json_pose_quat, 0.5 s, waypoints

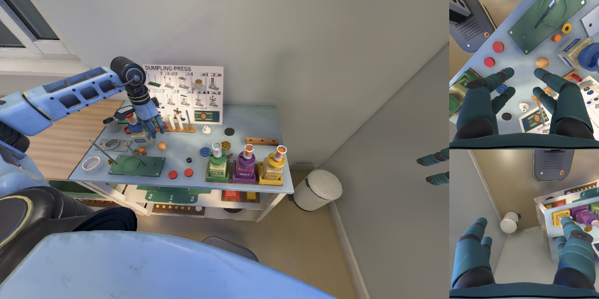R 342 -335 413, 0 0 -100, 0 100 0, 112, tips 19 -66 131, 19 66 131, -19 66 131, -19 -66 131. L 424 412 201, -5 3 -100, 44 90 0, 30, tips 18 23 131, 19 -23 131, -19 -23 131, -19 23 131. Base. Head 18 54. Camera 122 23 632, 56 18 -81, 31 -95 0
{"right": {"position": [0.342, -0.335, 0.413], "rotation": [0.001, 0.000, 1.000, 0.000], "gripper": 0.112, "thumb": [0.019, -0.066, 0.131], "index": [0.019, 0.066, 0.131], "middle": [-0.019, 0.066, 0.131], "ring": [-0.019, -0.066, 0.131]}, "left": {"position": [0.424, 0.412, 0.201], "rotation": [0.030, -0.226, -0.974, -0.008], "gripper": 0.030, "thumb": [0.018, 0.023, 0.131], "index": [0.019, -0.023, 0.131], "middle": [-0.019, -0.023, 0.131], "ring": [-0.019, 0.023, 0.131]}, "base": [0.000, 0.000, 0.000], "head": [0.315, 0.942]}

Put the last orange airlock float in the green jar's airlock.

{"right": {"position": [0.343, -0.334, 0.413], "rotation": [0.001, 0.000, 1.000, -0.001]}, "left": {"position": [0.396, 0.542, 0.119], "rotation": [0.052, 0.041, -0.998, 0.002], "ring": [-0.019, 0.022, 0.131]}}
